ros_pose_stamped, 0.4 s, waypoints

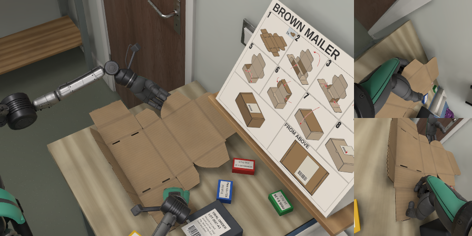R 533 -217 798, 2 0 -100, 50 87 1, 18, tips 17 24 106, 17 70 107, 6 44 75, -10 40 66, -21 39 60. L 720 104 899, 28 -96 -4, -58 -20 79, 80, tips 15 1 124, 21 -94 125, 4 -95 125, -13 -95 121, -27 -94 107. Base. Camera 153 -888 2083, 34 57 -74, 85 -52 -1
right_pose: {position: {x: 0.5330, y: -0.2173, z: 0.7983}, orientation: {x: 0.256, y: 0.967, z: 0.003, w: 0.011}}
right_gripper: {position: 0.0179}
right_thumb: {thumb_x: 0.0167, thumb_y: 0.0240, thumb_z: 0.1063}
right_index: {index_x: 0.0169, index_y: 0.0700, index_z: 0.1072}
right_middle: {middle_x: 0.0059, middle_y: 0.0436, middle_z: 0.0745}
right_ring: {ring_x: -0.0100, ring_y: 0.0402, ring_z: 0.0662}
right_little: {little_x: -0.0214, little_y: 0.0390, little_z: 0.0599}
left_pose: {position: {x: 0.7201, y: 0.1042, z: 0.8991}, orientation: {x: 0.708, y: -0.136, z: 0.315, w: 0.617}}
left_gripper: {position: 0.0801}
left_thumb: {thumb_x: 0.0149, thumb_y: 0.0006, thumb_z: 0.1244}
left_index: {index_x: 0.0210, index_y: -0.0943, index_z: 0.1253}
left_middle: {middle_x: 0.0036, middle_y: -0.0947, middle_z: 0.1251}
left_ring: {ring_x: -0.0126, ring_y: -0.0950, ring_z: 0.1212}
left_little: {little_x: -0.0273, little_y: -0.0939, little_z: 0.1074}
base: {forward: 0.0000, left: 0.0000, turn_left: 0.000}

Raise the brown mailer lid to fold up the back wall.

right_pose: {position: {x: 0.5318, y: -0.2176, z: 0.7846}, orientation: {x: 0.256, y: 0.967, z: 0.001, w: 0.006}}
right_gripper: {position: 0.0253}
right_thumb: {thumb_x: 0.0186, thumb_y: 0.0214, thumb_z: 0.1085}
right_index: {index_x: 0.0149, index_y: 0.0791, index_z: 0.1112}
right_middle: {middle_x: 0.0064, middle_y: 0.0436, middle_z: 0.0744}
right_ring: {ring_x: -0.0102, ring_y: 0.0400, ring_z: 0.0656}
right_little: {little_x: -0.0211, little_y: 0.0394, little_z: 0.0597}
left_pose: {position: {x: 0.6906, y: 0.0891, z: 0.9261}, orientation: {x: 0.632, y: -0.326, z: 0.282, w: 0.644}}
left_gripper: {position: 0.0803}
left_thumb: {thumb_x: 0.0149, thumb_y: 0.0002, thumb_z: 0.1244}
left_index: {index_x: 0.0210, index_y: -0.0944, index_z: 0.1255}
left_middle: {middle_x: 0.0035, middle_y: -0.0956, middle_z: 0.1257}
left_little: {little_x: -0.0281, little_y: -0.0955, little_z: 0.1063}
base: {forward: 0.0001, left: 0.0000, turn_left: 0.000}
